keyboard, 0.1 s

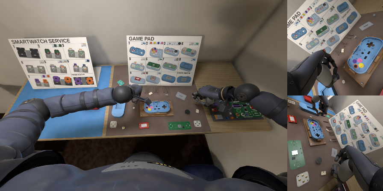R 297 563 308, 0 100 0, -67 0 74, 1, tips 17 35 106, 18 59 108, 6 43 74, -10 41 66, -21 39 59. L -33 588 343, 1 100 0, -34 0 -94, 0, tips 17 -36 106, 19 -55 108, 6 -44 68, -10 -41 60, -21 -40 55. Base. Head 4 58. Camera 652, 0 85 53, 100 0 0

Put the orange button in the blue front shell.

R> x1 L> d14 f4 s9
